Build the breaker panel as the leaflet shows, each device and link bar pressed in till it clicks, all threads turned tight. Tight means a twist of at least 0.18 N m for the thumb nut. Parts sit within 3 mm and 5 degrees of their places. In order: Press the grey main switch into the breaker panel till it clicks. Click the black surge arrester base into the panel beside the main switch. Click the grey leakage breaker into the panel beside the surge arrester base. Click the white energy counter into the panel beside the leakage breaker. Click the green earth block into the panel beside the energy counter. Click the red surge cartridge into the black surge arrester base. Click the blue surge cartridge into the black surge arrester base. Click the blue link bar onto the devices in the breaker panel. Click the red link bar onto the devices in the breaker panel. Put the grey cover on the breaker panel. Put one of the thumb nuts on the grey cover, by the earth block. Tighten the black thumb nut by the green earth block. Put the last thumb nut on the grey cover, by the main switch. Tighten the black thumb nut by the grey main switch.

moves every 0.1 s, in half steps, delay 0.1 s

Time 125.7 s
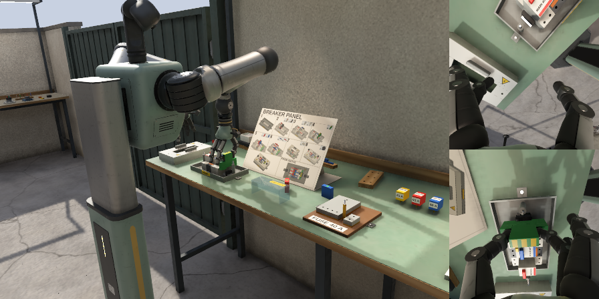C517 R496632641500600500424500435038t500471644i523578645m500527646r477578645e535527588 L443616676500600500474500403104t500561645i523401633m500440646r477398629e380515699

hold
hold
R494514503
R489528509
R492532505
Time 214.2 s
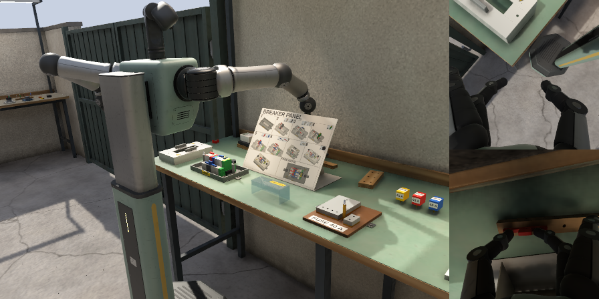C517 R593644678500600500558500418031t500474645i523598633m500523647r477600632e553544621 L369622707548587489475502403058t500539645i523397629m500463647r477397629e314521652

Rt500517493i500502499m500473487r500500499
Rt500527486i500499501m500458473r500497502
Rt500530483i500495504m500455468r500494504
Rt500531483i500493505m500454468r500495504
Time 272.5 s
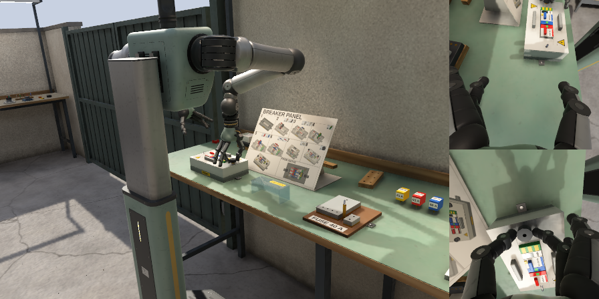C517 R502632634500600500418500443026t500478645i523578645m500522647r477579645e563530609 L456617714546572449425502434123t500571645i523397629m500430647r477398629e368524713

R500498498500400502500t500492500i500516491m500505500r500514492
R500500496500400500500t500495500m500503500r500514492
R500498496500400500500t500498500i500513491r500513491
R500498496500402500500i500509493r500511492
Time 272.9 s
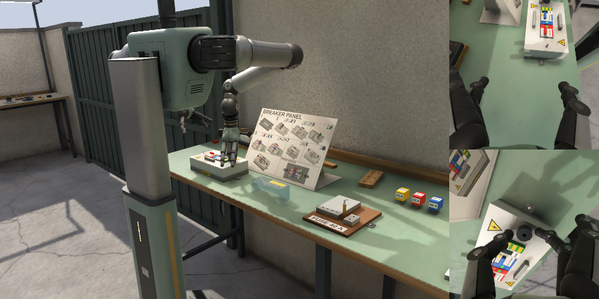C517 R502632634500600500480500402037t500472645i523590638m500527647r477591638e562525612 L456617714546572449425502434123t500571645i523397629m500430647r477398629e368524713

R500498498500400500500i500507495e491472515
R500500498500400500500i500505497r500505496
R500498498500402502500i500503498
R500498498500402502500i500502498r500501499
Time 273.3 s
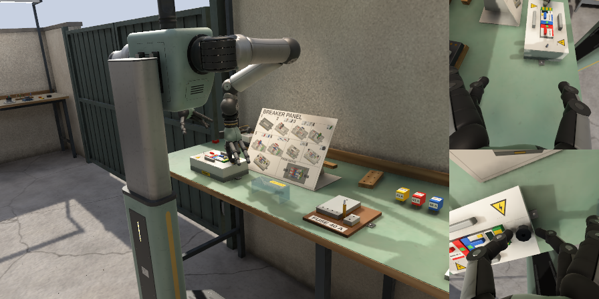C517 R502632634500600500552500415038t500471645i523600631m500527647r477601630e560520615 L456617714546572449425502434123t500571645i523397629m500430647r477398629e368524713

R500498498500400500500
R500500496500400500500e483474518
R500498496500400500500r500502498
R500498498500400500500t500502500m500498500r500502498
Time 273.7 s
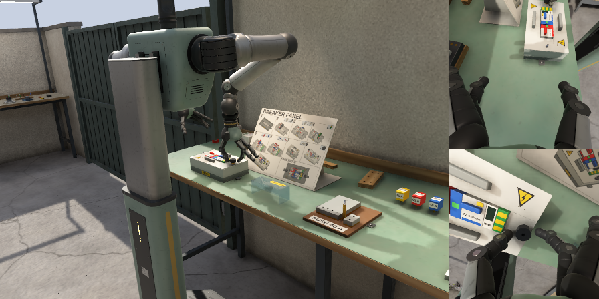C517 R502632634500600500596500472038t500471645i523602630m500527647r477601631e558515617 L456617714546572449425502434123t500571645i523397629m500430647r477398629e368524713

R502500498500402500500t500505500i500501500m500495500
R500498498500410502500t500505500
R500498496500444502500t500505500m500495500
Rt500505500m500495500
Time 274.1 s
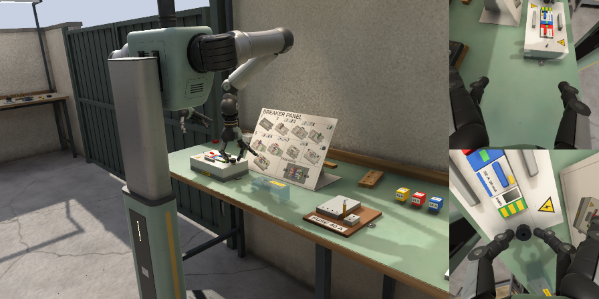C517 R502632634500600500590500543031t500474645i523603629m500523647r477601631e555510619 L456617714546572449425502434123t500571645i523397629m500430647r477398629e368523713

R500500496500502500500t500505500m500495500
R500500498500512500500t500505500m500495500
R500498498500546500500t500503499m500496499r500502498
R500498498500582500500t500507497i500497502m500489496r500499500e507516493
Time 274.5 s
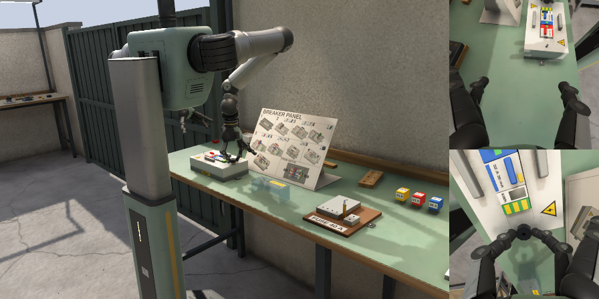C517 R502632634500600500588500547024t500478645i523603629m500520647r477600631e555510619 L456617714546572449425502434123t500571645i523397629m500430647r477398629e368523713

R502500498500596498500t500511496i500494505m500483493r500496503
R500500498500600498500t500512495i500494505m500482492r500494505
R500498498502602500500t500513496i500494505m500482493r500495504
R502498498502600500500i500494505r500496503
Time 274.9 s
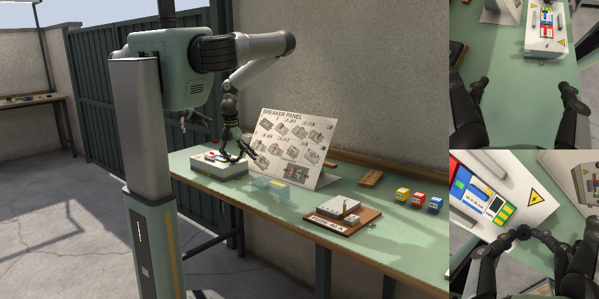C517 R502633634500600499598500482022t500479645i523598633m500518646r477594636e557514617 L456617714546572449425502434123t500571645i523397629m500430647r477398629e368524713

R502498498500600498500t500512496i500493505
R500498498500602498500i500493505r500497502
R500500498500600500500i500493504e509520489
R502498498502600500500i500494504
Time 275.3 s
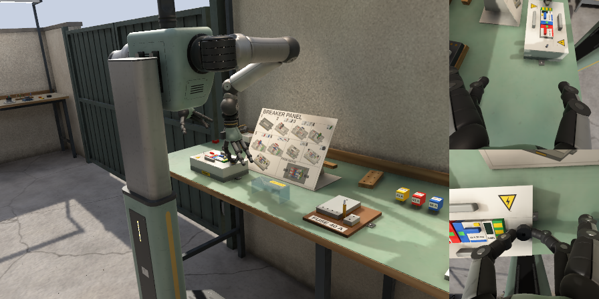C517 R502632634500600500560500420021t500479645i523591638m500518646r477590639e560520614 L456617714546572449425502434123t500571645i523397629m500430647r477398629e368524713

R502498498500600498500
R502498498500600498500i500495503r500498501
R502498496500600500500i500497501
R502498496500600500500e505518490
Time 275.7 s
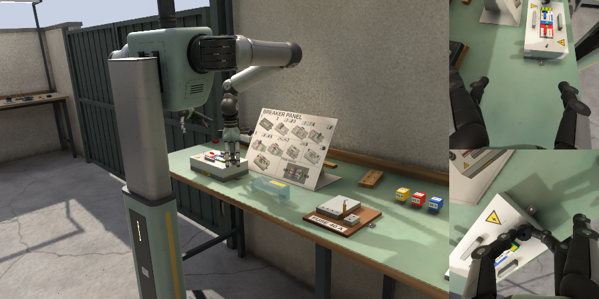C517 R502632634500600500498500400021t500479645i523586642m500518646r477589640e562525612 L456617714546572449425502434123t500571645i523397629m500430647r477398629e368524713

R502500496500600498500i500499500r500497501
R502500496500600498500i500496502r500497502
R502498496500600498500i500495502r500496502
R502498496500592500500r500496502
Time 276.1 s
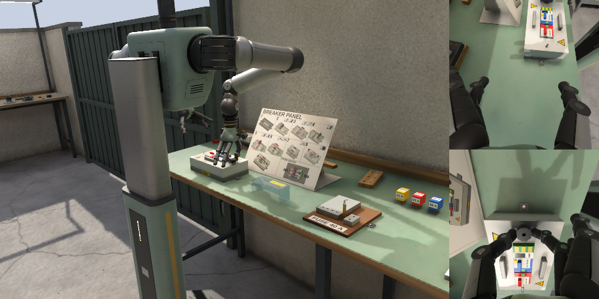C517 R502633634500600500424500435021t500479645i523582643m500518646r477585642e563530609 L456617714546572449425502434123t500571645i523397629m500430647r477398629e368524713

R502500496500556500500r500498501
R502498496500520498500r500498501
hold
hold
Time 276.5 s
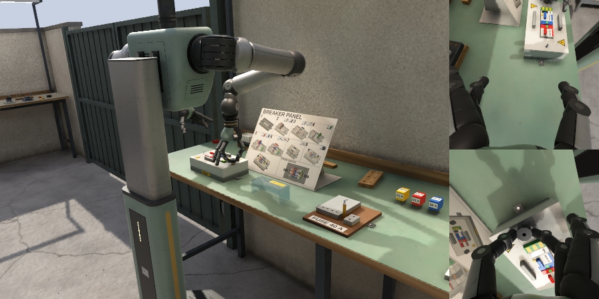C517 R502633634500600500404499474021t500480645i523578645m500519647r477582644e564533608 L456617714546572449425502434123t500571645i523397629m500430647r477398629e368524713

hold
hold
R502500496500496500500t500506498m500490497
R502500496500494500500t500499500m500499500e502492502
R502498496500492500500m500501500
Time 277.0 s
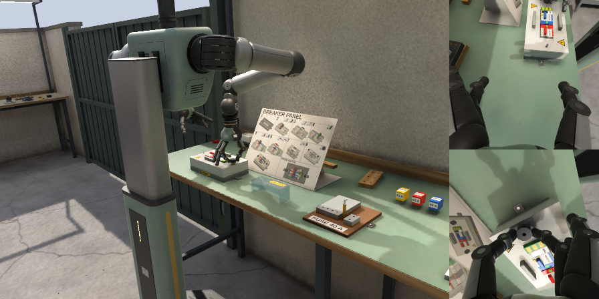C517 R502633634500600500403500474021t500480645i523578645m500519647r477581644e564533608 L456617714546572449425502434123t500571645i523397629m500430647r477398629e368524713

R500500496500484500500t500499500
R500500496500450500500t500499500
R500498498500414500500t500498500m500500499
R500498498500396500500t500495500i500502499m500504500r500502499
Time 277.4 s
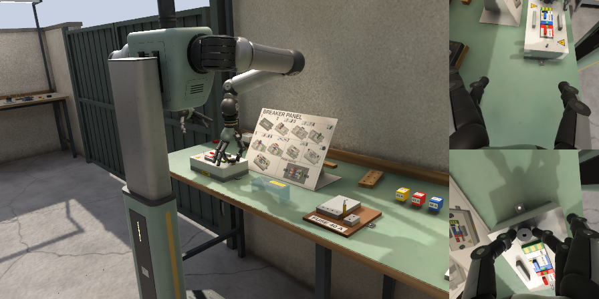C517 R502633634500600500410500456026t500478645i523578645m500521647r477581644e563531609 L456617714546572449425502434123t500571645i523397629m500430647r477398629e368524713

R500500496500394502500t500493500i500512494m500506500r500511493e495476510
R500498496500392502500t500495500i500517491m500506500r500513492
R500498496500392502500i500514492m500503500r500513491
R500498498500394500500i500513491r500512491e491474515
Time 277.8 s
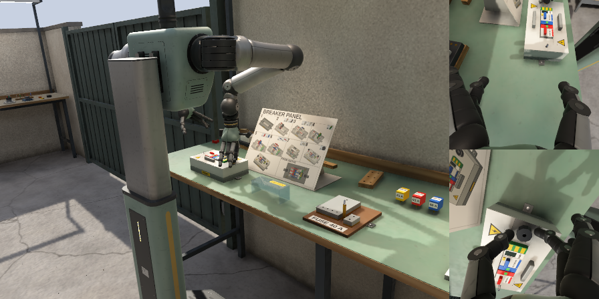C517 R502633634500600500468500405036t500473645i523587641m500526647r477589640e562526611 L456617714546572449425502434123t500571645i523397629m500430647r477398629e368524713

R500500498500394500500i500509493r500509493
R498498498500392502500i500508493r500507495
R500498496500392502500r500504497e491472511 Le504500502
R502498496500392500500
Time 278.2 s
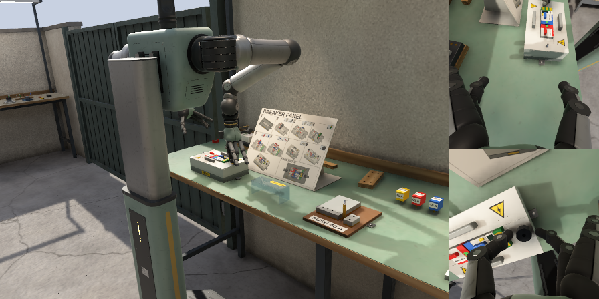C517 R502633634500600500536500407038t500472645i523599632m500527647r477600631e560521614 L456617714546572449425502434123t500571645i523397629m500430647r477398629e368524713

R500500498500394500500
R500500498500394502500i500502498
R500498498500392502500t500502500i500504496m500498500
R500498496500392500500t500505500m500495500e483468516
